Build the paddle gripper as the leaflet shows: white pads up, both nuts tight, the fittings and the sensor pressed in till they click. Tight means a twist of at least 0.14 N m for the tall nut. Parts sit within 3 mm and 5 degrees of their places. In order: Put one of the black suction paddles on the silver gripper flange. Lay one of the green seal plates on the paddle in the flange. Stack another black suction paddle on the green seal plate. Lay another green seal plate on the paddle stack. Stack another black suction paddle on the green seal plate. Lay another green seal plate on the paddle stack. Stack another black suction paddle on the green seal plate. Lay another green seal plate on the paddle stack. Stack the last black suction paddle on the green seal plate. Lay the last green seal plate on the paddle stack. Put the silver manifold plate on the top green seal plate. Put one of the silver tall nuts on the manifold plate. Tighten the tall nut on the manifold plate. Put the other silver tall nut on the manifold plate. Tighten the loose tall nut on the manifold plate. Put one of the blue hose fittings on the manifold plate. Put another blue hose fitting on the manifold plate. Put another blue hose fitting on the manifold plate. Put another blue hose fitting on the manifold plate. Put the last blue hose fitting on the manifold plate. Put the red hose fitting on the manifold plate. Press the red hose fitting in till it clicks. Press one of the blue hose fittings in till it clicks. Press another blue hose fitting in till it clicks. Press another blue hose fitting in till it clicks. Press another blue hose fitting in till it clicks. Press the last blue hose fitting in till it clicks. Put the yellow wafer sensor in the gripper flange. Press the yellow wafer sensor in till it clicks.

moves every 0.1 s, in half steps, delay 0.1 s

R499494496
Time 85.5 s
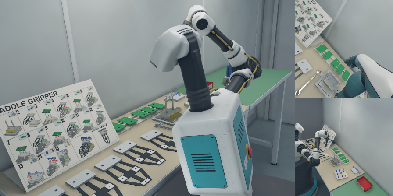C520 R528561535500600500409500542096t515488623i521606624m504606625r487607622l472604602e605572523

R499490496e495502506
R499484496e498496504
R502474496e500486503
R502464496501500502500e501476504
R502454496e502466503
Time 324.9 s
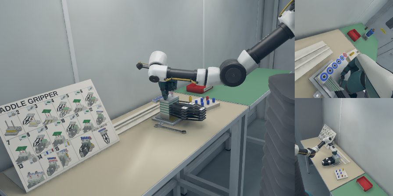C520 R518605549500600500542500591001t514535624i516558625m507545562r490543556l478542551e582567498

hold
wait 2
R502494496500486500500t501508498i501492498
R502496496500472500500t500501500i500499500
R502496496501460502500t500498500i500501500
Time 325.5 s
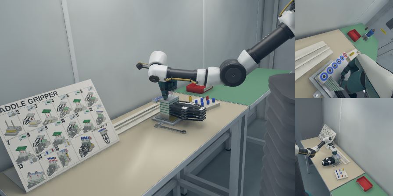C520 R518605549501600500539500592002t514535624i516558625m507545562r490543556l478542551e582568497

R500496497501452502500t500496500i500503500
R500496497500422500500t500496499i500503499
R502498499500392500500t500497500
R504498499500374500500t500498500
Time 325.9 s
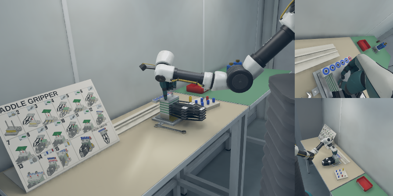C520 R517605549500600500505500600007t515532624i516562626m507545562r490543556l478542551e590575497

R504496499500370500500
R502494499500372503500t500499500i499501500m500500502r500499502l500500502
R502496499500372503500m500499507r500498506l501498505
R500496497498376501500m500499505r500499504l500499503
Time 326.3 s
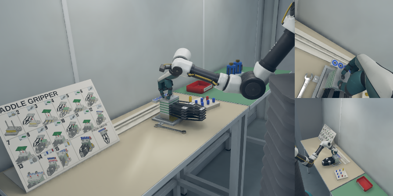C520 R518605549501600500429501570009t515530624i515563625m507545563r490543556l478542552e605583505

R500496497500380500500i500501500m499499507r500499503l501498505
R500496497498380501500m499500505r500498504
R502496499497382500500m499500505
R503494500497382500500m500500502l500500502
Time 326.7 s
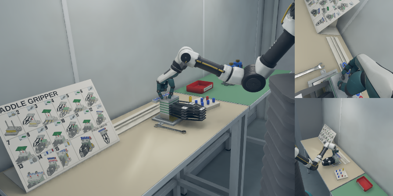C520 R518606549501600501400501496010t514530624i515565625m506543571r490540562l479539557e612580522

R502494499497384500500m500500502r500500502
R502494499497390500500
R500492497497406500500r500501501
R500494497497422500500
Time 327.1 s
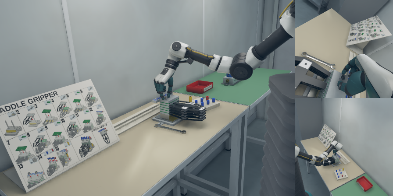C520 R518606549500600501432501427010t514530624i515565625m506543574r491539565l479539559e600568530

R503494498498430501500
R503494498500444500500
R505494496500466500500
hold
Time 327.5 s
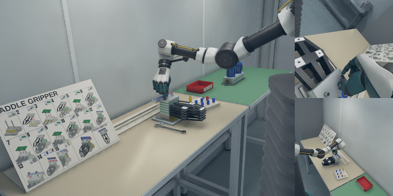C520 R517605549500600500473500404010t514530624i515565625m506543574r491540566l479539559e586554529

hold
hold
hold
R502496496
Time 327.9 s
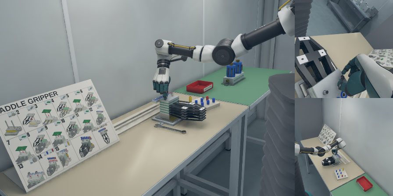C520 R518605549500600500478500402010t514530624i515565625m506543574r491540566l479539559e583552528

hold
hold
hold
R503496498500496500500t500503500i500497500
R503498498500494500500
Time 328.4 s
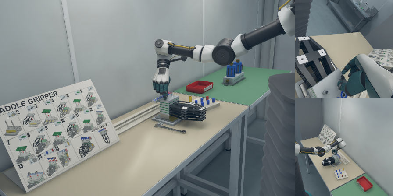C520 R517605549500600500478500402010t514530624i515565625m506543574r491540566l479539559e583552528

R502498496500502500500t500503500i500496500
R503498498501514502500t500503500i500496500
R503496498501524502500
R505496496500534500500t500503500i500496500
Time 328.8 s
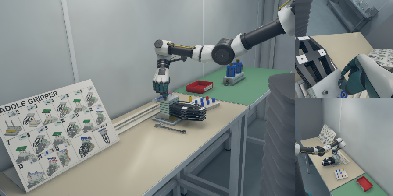C520 R517606549500600500477500403005t515533624i515561625m506543574r491540566l479539559e584552528

R505496496500548500500t500498500i500496500
R503496498500562500500i500498500
R503498498500582500500t501505499i501496499
R503498498500600500500t502511497i502491496m500500497r500500497l500500498
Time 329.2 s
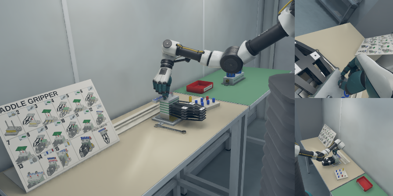C520 R518605549500600500449500414004t514532624i516559626m506544574r491540566l479539559e594563530

R503498498500612500500t502515496i502486495l501500497
R503498498500616500500m500500497
R500496497501616502500i502486495m500500497r500500497l501501498
R500496497501618502500m500500497l500500498
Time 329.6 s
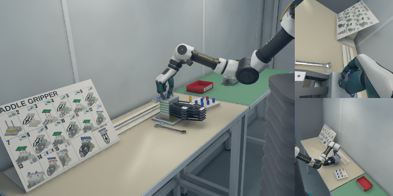C520 R518606549501600500405501468001t514535624i516559625m506544571r491540563l479539557e610576528

R500496497500618500500t502511496m500500497r499500497l500500498
R500498497502620499500m500500497r499500497l500500498
R500498497503622498500
R502498496503626498500m500500497r500501498l500501498
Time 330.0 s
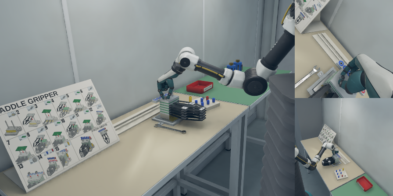C520 R518606549500600499411500545001t515535624i516558625m506544568r490540560l479540554e610583512

R502496496502626499500
R502496496500628497500t501512496i502487495m500500497r500501498l500501498
R502496496500626497500
R502496496502624496500
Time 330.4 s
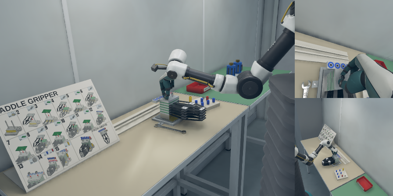C520 R518606549499600499474501597001t515535624i516558625m506544565r490541557l478541552e597580498

R502496496502606496500m500501499r500502499l500501499
R502496496502564496500
hold
Rt501508498i501491497
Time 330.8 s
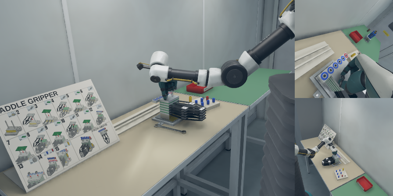C520 R517606549500600500540500592002t514535624i516558625m506545563r490542556l478542551e583568498

Rt501504499i501495499
Ri501496499l500499501
R502496496500488500500t500502499i500498499l500500501
R502496496500476500500t499500500i500500499l500501500
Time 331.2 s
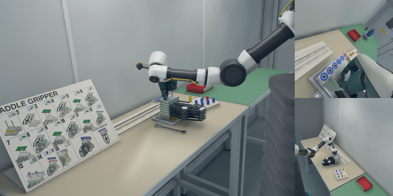C520 R518606549500600500541500591003t515534624i516559625m506545563r490543556l478542551e582567498

R503496498500464500500t500497500i500502500l500501499
R503496498500454500500t500496500i500503500
R502496499498428501500t500497500
R500496497498398501500i499502500m500500502r500499501l500499501
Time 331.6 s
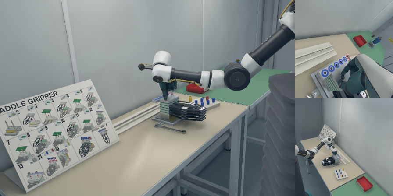C520 R518606549501600500521500598006t515532624i516561625m506545563r490543556l477543551e587572497

R502496499501378502500t500499500i499502500m500501503r500500503
R503496498501370502500m500500502
R502496499501372502500m500500502r500500503l501500501
R502496499500372500500m500500502l501500501
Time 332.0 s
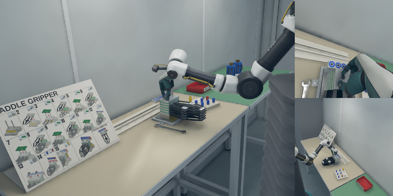C520 R518606549501600500449500586010t514530624i515564625m507546565r490543558l477542552e601582501

R502496499498376501500m500500502r500500502l501498503
R502496499498378501500m500500502r500500502l501498503
R500496497498380501500m500500502l500500503
R500496497498380501500m500500502r500500502l500500503
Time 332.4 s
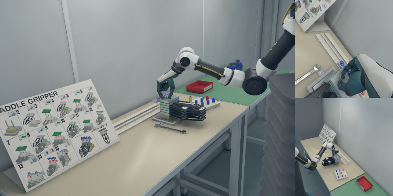C520 R518606549501600501402501520010t515530624i515564625m507545567r490542561l478540554e612582518

R500496497497382500500m500500502l500500502
R502496499497384500500m500500502r500499501
R502494499497388500500r500499501
R502494499497402500500t500499500m500500502l501500501
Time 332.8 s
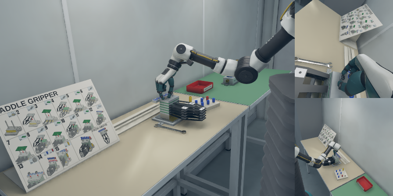C520 R518606549500600501417501444010t515530624i515564625m507545570r490542563l478540557e606572530

R500494497497422500500r500499501
R502494496500430500500m499500502r500499502
R503494498500438500500l500499501
R503494498500460500500
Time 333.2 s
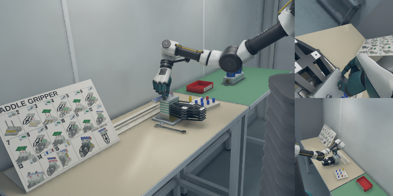C520 R517606549500600500462500408010t514529624i515564625m507545571r490541564l479540558e590559530

Rt501500501m500499501r500500501l500499501
R505496496
Rm500499501
Rm500500501
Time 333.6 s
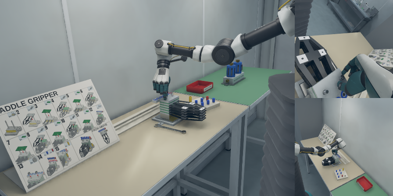C520 R517606549500600500479500402010t515529624i515564625m506544573r490540566l479539559e583552528

Rt500502500m500500501
R500496497500494500500t500506500i501496500m500500501
R500498497500484500500
Rt499506500i500495500
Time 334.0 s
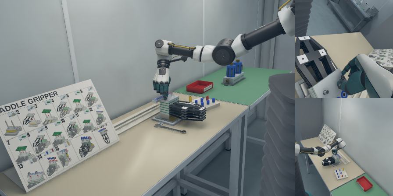C520 R518606549500600500480500402008t515531625i515564625m506544574r490540566l479539559e583551528

R502498496500500500500t500506499i500496500
R502498496500518500500t499501499i500495500
R505498496500530500500t500505498i501497499
R505498496500542500500t500510497i501492497m500500498r500500498l500501499
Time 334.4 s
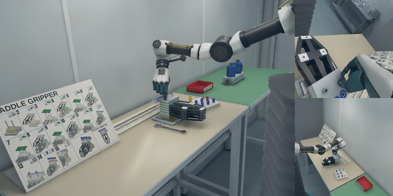C520 R517606549500600500481500402002t515534625i516560626m506544574r490540566l479539559e582549528

R503498498500556500500t501517495i502488495m500500497r500500497l501500497
R503498498500574500500t502516495m500500497l501501497
R504498495501592502500i502487495m500500497r500500497
R504498495501604502500t503515495m500500497r500500497l500500498
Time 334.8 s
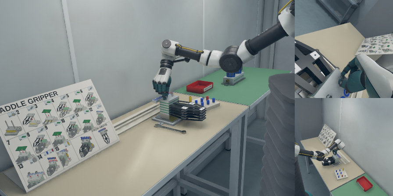C520 R517606549501600500448500415000t514536624i516558625m506544572r490540563l479539557e594562530

R502498496500612500500m500500497l500500498
R502498496498618501500t504515495m500500497r500500497l500500498
R502498496500620503500
R501498494501622502500t504515495m500500497r500501497l500501498
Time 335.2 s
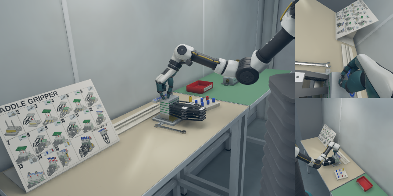C520 R517606549501600500404501471000t514536624i516558625m506544568r491540560l479540554e610576527

R501498494500622500500
R501498494500622500500t505515495m500500497r499501498l500501498
R501498494502626499500
R499498496502628499500
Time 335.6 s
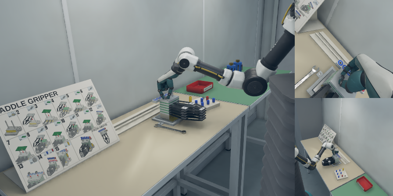C520 R518606549500600499413501549000t514536624i516558625m506544565r490541557l479541552e609583511

R499498496502630499500m500501498r500502499l500501499
R499498496502632499500
R499498496503630498500
R499498496503626498500
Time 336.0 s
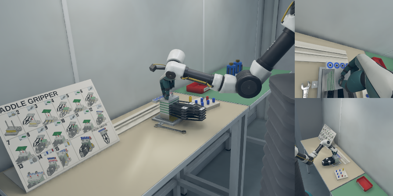C520 R518606549500600499479501598001t514536624i516558625m506545563r490543556l478542551e595579498

R500496497502592499500
R500496497502548499500
hold
hold
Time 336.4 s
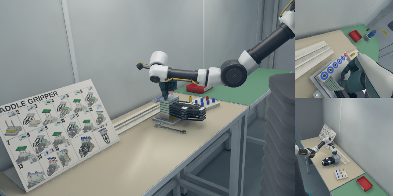C520 R518606549500600500540500592001t514536624i516559625m506545562r490543556l478542551e582567498

R500496497501488502500t506513496i502489496
R500496497501474502500t502506498i501495498
R500496497500462500500t499500500i500501500
R499496498500450500500t499497500i500502500
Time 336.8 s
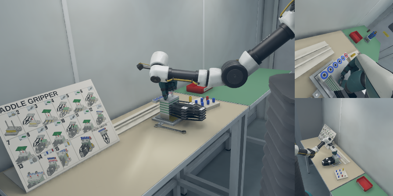C520 R518606549500600500534500594001t515536624i516559625m506545562r490543556l478542551e584569497

R500498500498422501500t499495500i500504500
R502498499498392501500
R506498498500376500500t500497500
R504498499501370502500i499502500
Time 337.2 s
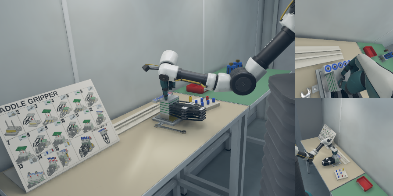C520 R517606549501600499485501599007t514532624i516563625m506545562r490543556l478542551e594578498

R503498498501370502500
R500498497500372503500
R500496497498376501500i500501500
R500496497498378501500
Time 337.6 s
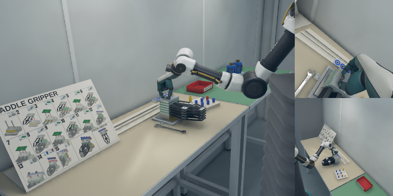C520 R518606549501600501415500553009t514531624i515565625m506545562r490543556l478542551e608584509

R503496498498380501500
R503496498498380501500t500498500i500499500m500500502r500499501l500499501
R503496498497382500500
R500496497497382500500i500498500r500499502
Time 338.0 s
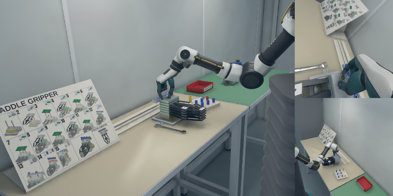C520 R518606549501600501403501476010t514531624i515565625m506545563r490543556l478542551e611577526

R500496497497390500500m500499501r500500501l500500501
R502496499497408500500t499498500
R503496498497424500500
R503496498500434500500
